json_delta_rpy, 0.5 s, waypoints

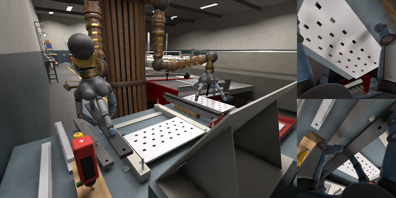R 602 -296 151, -2 11 -99, -18 98 11, 34, tips 0 -26 178, 134 0 166, 0 27 178, -134 0 167. L 402 477 86, 0 0 -100, 18 -98 0, 195, tips 0 110 179, 146 0 158, 0 -109 179, -146 0 157. Base. Camera 1144 -321 420, -86 38 -33, 40 92 0

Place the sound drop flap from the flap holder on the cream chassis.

{"right": {"position": {"x": -0.1, "y": -0.1, "z": 0.8}, "grip": 0.10, "thumb": {"thumb_x": 0.0, "thumb_y": 22.7, "thumb_z": -13.3}, "index": {"index_x": -7.4, "index_y": 0.3, "index_z": 4.6}, "middle": {"middle_x": -1.0, "middle_y": -31.0, "middle_z": -18.3}, "ring": {"ring_x": 7.7, "ring_y": -0.2, "ring_z": 4.8}}, "left": {"position": {"x": -1.1, "y": 1.3, "z": -52.2}, "thumb": {"thumb_x": 0.0, "thumb_y": -0.9, "thumb_z": -0.3}, "index": {"index_x": -0.5, "index_y": 0.0, "index_z": 0.5}, "middle": {"middle_x": 0.0, "middle_y": -0.4, "middle_z": -0.1}, "ring": {"ring_x": 0.2, "ring_y": 0.0, "ring_z": 0.9}}}
